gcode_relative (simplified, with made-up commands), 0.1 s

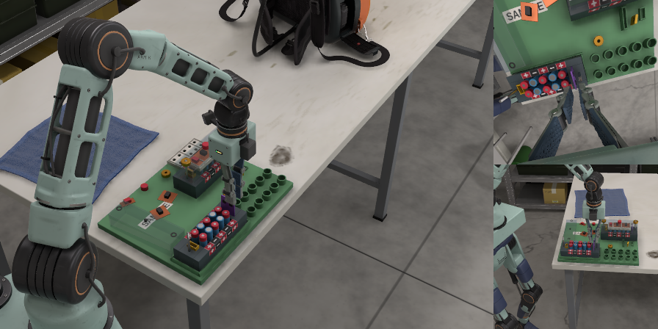R 479 179 992, 0 -1 -100, 92 39 0, 13. Base. Camera -101 -791 2066, 40 64 -66, 84 -54 0

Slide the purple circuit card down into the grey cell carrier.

G91 G1 X-3.1 Y7.1 Z3.1 A0.0 B-0.1 C3.9 S16.9
